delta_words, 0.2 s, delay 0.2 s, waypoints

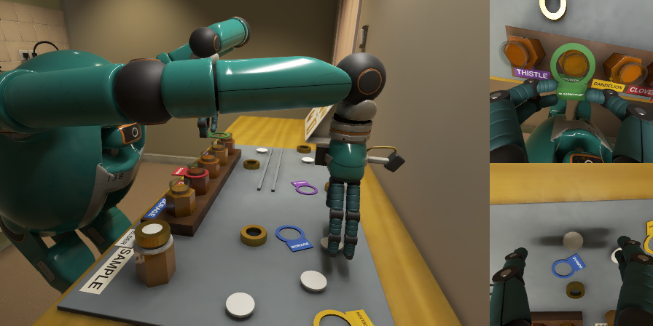R 161 269 434, 0 100 1, -16 0 -99, 126, tips 0 -75 146, 12 74 147, -12 74 146. L -98 219 779, 1 100 2, -8 2 -100, 35, tips 0 27 130, 12 -25 131, -12 -25 131. Base. Camera 330, 1 36 93, 100 -2 0

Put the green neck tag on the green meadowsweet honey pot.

R left 1 down 1 away 1t500500499i500499500m500499500 L left 2 down 12 near 4 cw 4 close 15t500493497i500506498m500505498 B500500500
